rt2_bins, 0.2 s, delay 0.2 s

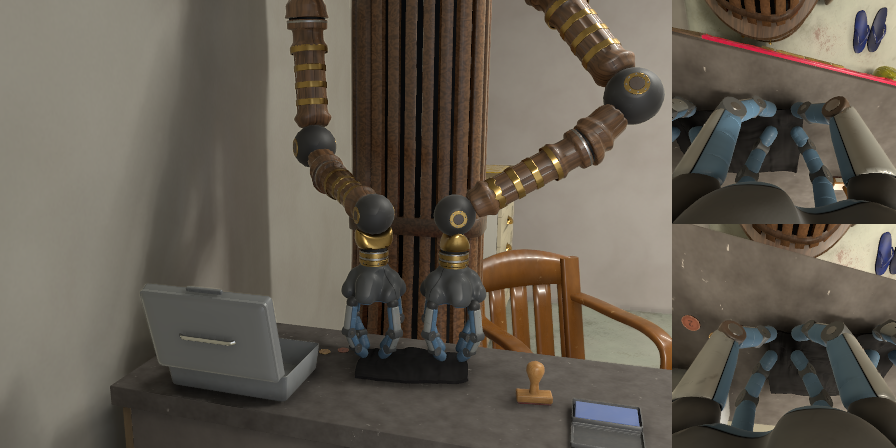R 432 39 21, 0 0 -100, 54 84 0, 37, tips 0 -28 179, 29 0 179, 0 29 179, -29 0 179. L 398 195 21, -1 0 -100, -84 54 0, 37, tips 0 28 179, 29 0 179, 0 -29 179, -29 0 178. Camera 1720 426 577, -92 -33 -21, -34 94 -1

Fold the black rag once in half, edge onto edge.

0 128 130 128 131 129 128 229 128 131 128 125 128 128 128 125 128 131 128 128 128 126 128 126 127 128 227 128 125 128 125 128 128 128 131 128 131 128 129
